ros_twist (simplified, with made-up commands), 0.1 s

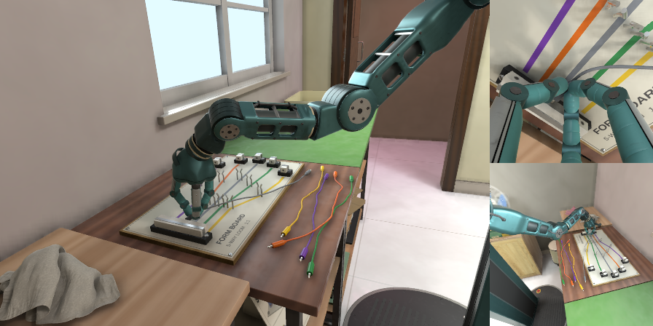R 493 444 42, 13 3 -99, -93 -34 -13, 1, tips 0 -14 151, 4 2 151, -7 4 150. Base. Camera 11 852 400, 58 -73 -37, -80 -60 -7

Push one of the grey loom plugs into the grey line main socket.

twist: {linear: {x: 0.005, y: -0.035, z: -0.008}, angular: {x: 0.00, y: 0.00, z: 0.00}}
gripper: {position: 0.033}
thumb: {thumb_x: 0.000, thumb_y: 0.000, thumb_z: 0.000}
index: {index_x: 0.000, index_y: 0.000, index_z: 0.000}
middle: {middle_x: 0.000, middle_y: 0.000, middle_z: 0.000}
cmd_vel: {linear: {x: 0.000, y: 0.000}, angular: {z: 0.00}}
